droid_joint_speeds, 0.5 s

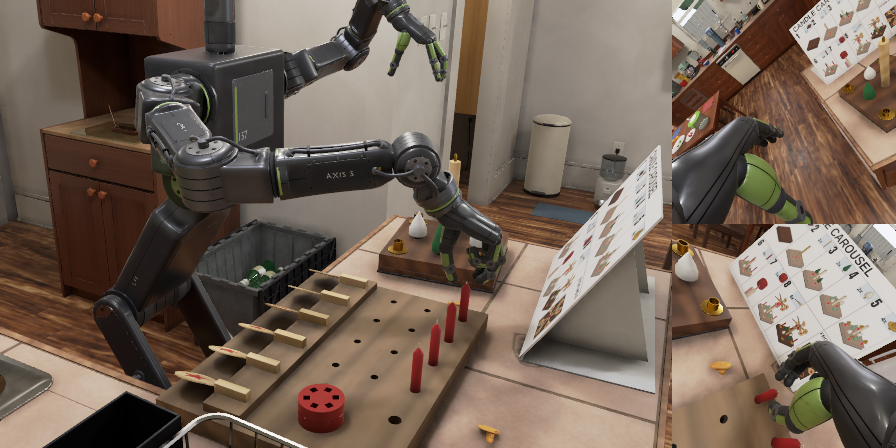R joints 81 44 -74 72 87 -61 -9, 628 -241 111, 0 1 -100, 82 57 0, 27, tips 15 26 124, 23 68 125, 6 67 125, -10 40 66, -21 39 60. L joints 120 83 -71 125 96 -100 42, 340 340 321, 0 0 -100, -100 0 0, 96, tips 15 12 123, 21 -106 124, 4 -106 125, -13 -107 122, -28 -104 102. Torso joints 460. Base. Camera 813 -1186 563, -37 85 -37, 91 41 3

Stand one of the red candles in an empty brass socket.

[-0.13, -0.01, 0.00, -0.02, -0.04, 0.12, -0.03, 0.86, 0.000, 0.009, 0.000, 0.000, -0.015, 0.000, 0.000, -0.017, 0.000, 0.000, 0.000, 0.000, 0.000, 0.000, 0.000, 0.00, 0.00, 0.00, 0.00, 0.00, 0.00, 0.00, 0.00, 0.000, 0.000, 0.000, 0.000, 0.000, 0.000, 0.000, 0.000, 0.000, 0.000, 0.000, 0.000, 0.000, 0.000, 0.000, 0.000, 0.000, 0.000, 0.000]
